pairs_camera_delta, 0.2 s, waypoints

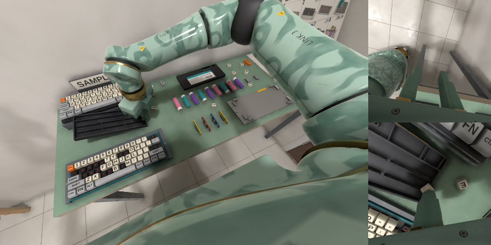R -144 -26 482, -3 49 87, 35 -81 47, 0. L -504 197 256, 0 50 87, -41 -79 45, 30. Base. Head -24 60. Camera 441, 0 -50 -87

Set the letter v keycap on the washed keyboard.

R: position x=+5 y=-9 z=-13 rotation rx=-0.2 ry=+1.5 rz=-0.7 grip=+1 | L: position x=+0 y=-2 z=+1 rotation rx=-0.1 ry=+0.0 rz=+0.0 | base forward=+0 left=+0 turn_left=-0.1 | head pan=+0.0 tilt=-0.1
